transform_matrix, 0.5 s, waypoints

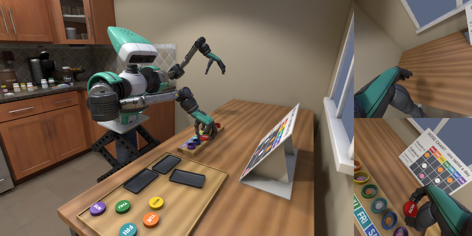R 541 -106 80, 0 0 -100, 98 21 0, 38, tips 15 20 124, 24 73 125, 6 73 125, -10 43 55, -22 42 50. L 430 421 309, 1 0 -100, -91 -42 -1, 96, tips 15 12 123, 21 -106 124, 4 -106 125, -13 -107 122, -28 -104 102. Base. Camera 776 -893 464, -41 85 -34, 90 43 0
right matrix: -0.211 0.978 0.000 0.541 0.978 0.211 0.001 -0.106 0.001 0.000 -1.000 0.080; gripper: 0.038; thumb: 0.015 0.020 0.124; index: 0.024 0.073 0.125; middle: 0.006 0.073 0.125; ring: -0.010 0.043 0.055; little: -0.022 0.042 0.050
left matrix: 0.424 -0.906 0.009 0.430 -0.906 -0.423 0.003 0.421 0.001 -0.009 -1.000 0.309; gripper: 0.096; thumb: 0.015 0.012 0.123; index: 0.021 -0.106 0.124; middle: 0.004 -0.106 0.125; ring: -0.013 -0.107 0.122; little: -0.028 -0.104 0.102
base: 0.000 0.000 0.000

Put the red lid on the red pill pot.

right matrix: -0.211 0.977 -0.003 0.535 0.977 0.211 0.004 0.095 0.004 -0.002 -1.000 0.069; gripper: 0.023; thumb: 0.016 0.034 0.122; index: 0.022 0.066 0.124; middle: 0.006 0.066 0.123; ring: -0.010 0.043 0.056; little: -0.021 0.041 0.051
